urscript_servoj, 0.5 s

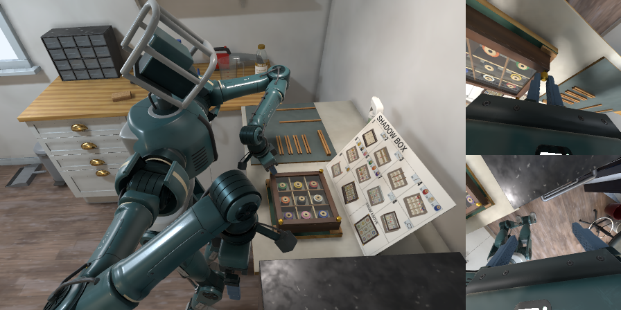R joints 168 79 -134 117 -63 115 -142, 300 -379 309, 0 1 -100, 0 -100 -1, 110. L joints 96 25 -101 133 72 -98 138, 343 101 100, 35 22 -91, -51 86 1, 13. Torso joints 441. Base. Camera 357 -636 834, -16 73 -67, 98 17 -5
servoj([2.9386, 1.3865, -2.3306, 2.0347, -1.0940, 2.0025, -2.4776]) # right
rq_move(0) # right
servoj([1.6783, 0.4427, -1.7682, 2.3190, 1.2598, -1.7174, 2.4126]) # left
rq_move(224) # left
set_torso([0.441])
set_base([0.000, 0.000, 0.0000])

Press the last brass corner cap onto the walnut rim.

servoj([1.6630, 0.4409, -1.7841, 2.3167, 1.2356, -1.7110, 2.4172]) # left
rq_move(255) # left
